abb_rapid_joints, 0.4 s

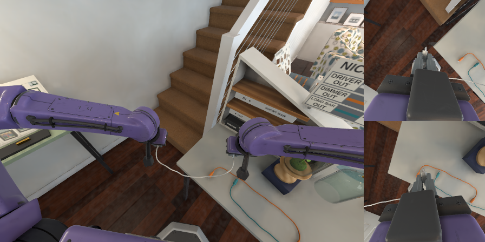R joints 133 50 56 135 -68 -81 105, 418 -152 215, 34 -1 -94, -1 -100 0, 12. L joints 141 45 48 135 -67 -73 101, 419 148 215, 34 0 -94, 0 -100 0, 12. Torso joints 758. Base. Camera 130 11 674, 68 9 -73, 14 -99 0
T_ROB_R: MoveAbsJ [133.0,50.2,55.7,135.4,-67.7,-81.4,104.6], vmax, fine, tool0;
T_ROB_R: g_MoveTo 12.5;
T_ROB_L: MoveAbsJ [141.0,45.1,48.0,134.9,-66.6,-72.9,101.1], vmax, fine, tool0;
T_ROB_L: g_MoveTo 12.5;
Set_torso [758.5];
Set_base [0.0,0.0,0.0];

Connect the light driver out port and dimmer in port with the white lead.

T_ROB_R: MoveAbsJ [133.2,50.4,55.6,135.7,-67.7,-81.5,104.7], vmax, fine, tool0;
T_ROB_R: g_MoveTo 0.0;
T_ROB_L: MoveAbsJ [141.2,45.0,48.2,135.1,-66.5,-72.9,101.4], vmax, fine, tool0;
T_ROB_L: g_MoveTo 0.0;
Set_base [33.7,-4.1,-14.6];
